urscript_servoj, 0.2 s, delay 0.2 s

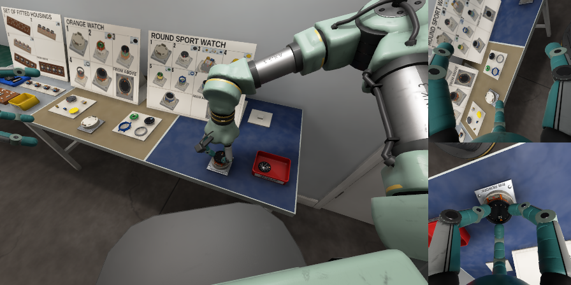R joints 110 24 -117 114 -102 79 -131, 428 -86 53, 0 0 -100, 97 23 0, 33, tips 0 -25 145, 22 11 145, -22 12 145. L joints 131 3 116 103 24 137 51, 459 336 255, 35 -72 -59, -94 -28 -21, 142, tips 0 82 147, 71 -41 147, -71 -41 147. Torso joints 286. Base. Camera 102 -11 498, 64 -10 -76, -16 -99 0
servoj([1.9248, 0.4124, -2.0349, 1.9968, -1.7776, 1.3712, -2.2894]) # right
rq_move(195) # right
set_thumb([0.000, -0.025, 0.145]) # right
set_index([0.022, 0.011, 0.145]) # right
set_middle([-0.022, 0.012, 0.145]) # right
servoj([2.2844, 0.0440, 2.0294, 1.7985, 0.4260, 2.3958, 0.8901]) # left
rq_move(0) # left
set_thumb([0.000, 0.082, 0.147]) # left
set_index([0.071, -0.041, 0.147]) # left
set_middle([-0.071, -0.041, 0.147]) # left
set_torso([0.286])
set_base([0.000, 0.000, 0.0000])

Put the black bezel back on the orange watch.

servoj([1.8817, 0.4339, -1.9834, 2.0006, -1.8315, 1.4322, -1.3083]) # right
rq_move(222) # right
set_thumb([0.000, -0.017, 0.142]) # right
set_index([0.009, 0.005, 0.140]) # right
set_middle([-0.010, 0.006, 0.140]) # right
servoj([2.2825, 0.0443, 2.0298, 1.7990, 0.4274, 2.3950, 0.8890]) # left
set_torso([0.287])
set_base([0.000, 0.000, 0.0005])
